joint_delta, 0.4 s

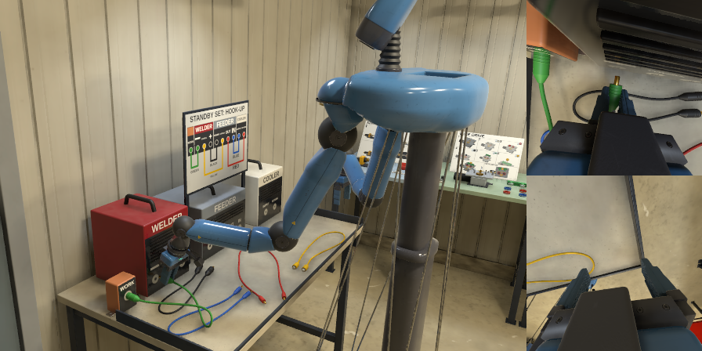R joints 42 12 103 0 -115 -42, 390 -492 981, 0 0 -100, 0 -100 0, 94. L joints 30 18 80 9 -79 -25, 561 460 913, 36 4 -93, 11 -99 0, 20. Torso joints 785. Base. Camera -523 1405 1713, 56 -77 -29, -80 -60 3

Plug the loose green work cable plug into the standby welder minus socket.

L496524441500536502480 B500500500
